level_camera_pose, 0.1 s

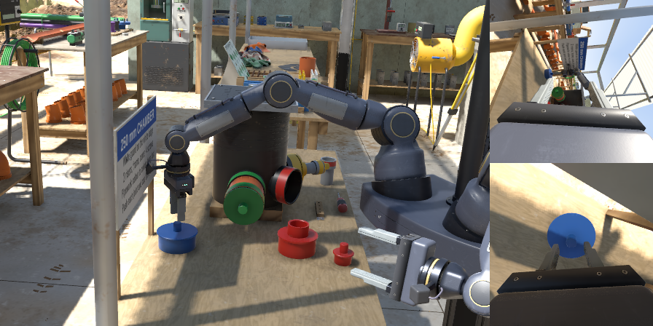R -166 654 1562, 0 100 0, -44 0 90, 48. L 234 465 961, -78 0 63, 11 -99 14, 69. Base. Camera 1420, 1 30 95, 100 -4 0
R459664640500600500456500590048 L559616490422500563511401514069 B500500500

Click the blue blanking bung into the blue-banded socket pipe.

R458671640500600500456500590048
